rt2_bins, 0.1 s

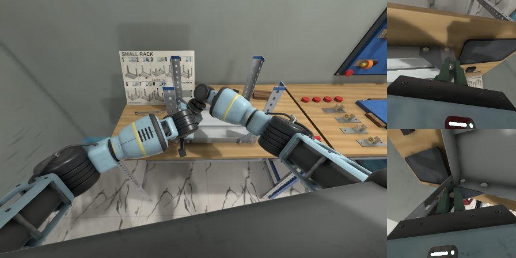R 577 -13 80, -13 62 -77, -14 -78 -61, 12. L 545 -2 75, 48 18 -86, 16 94 29, 12. Base. Head -10 49. Camera 140 -15 577, 65 -11 -75, -17 -99 0

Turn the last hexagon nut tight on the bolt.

0 128 128 128 128 128 128 255 128 128 128 100 133 128 192 128 128 128 128 128
